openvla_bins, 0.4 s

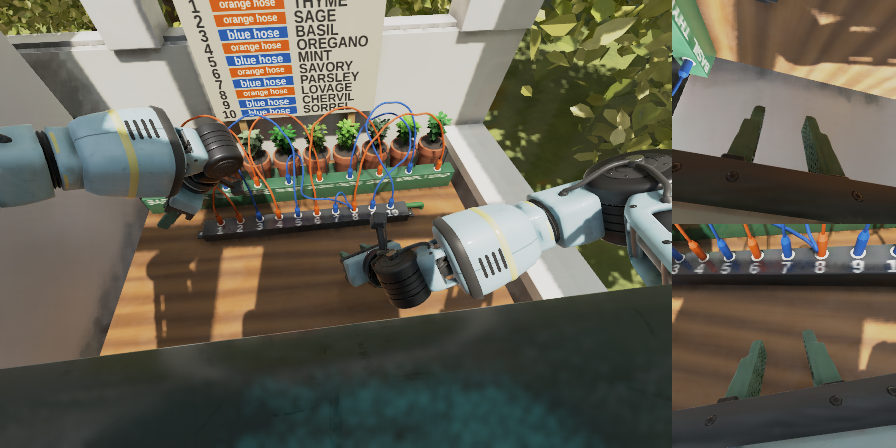R 41 64 638, -30 -9 95, 91 -33 26, 40. L -350 -21 590, -71 50 50, 13 79 -60, 40. Base. Camera 619, 0 -60 -80

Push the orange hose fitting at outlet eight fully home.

done
